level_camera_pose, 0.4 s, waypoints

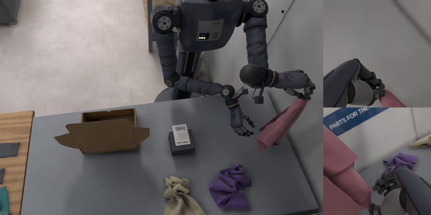R 473 1048 476, 80 47 -37, -42 1 -91, 26, tips 15 26 124, 21 67 125, 4 68 126, -13 68 122, -28 70 109. L 539 699 451, 75 64 -16, -63 77 14, 0, tips 16 -40 125, 23 -52 126, 4 -49 125, -12 -47 122, -27 -49 109. Base. Camera 1196, 2 87 49, 100 -3 0
R618762369580547463458501409026t500500500i500500500m500500500r500500500l500500500 L635675363575564484437577514000t500500500i500500500m500500500r500500500l500500500 B500500500

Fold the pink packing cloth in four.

R624762370580547463458501409026m500500499 L635675363575564483437576515001t504464481i496522490m501508496r500499500
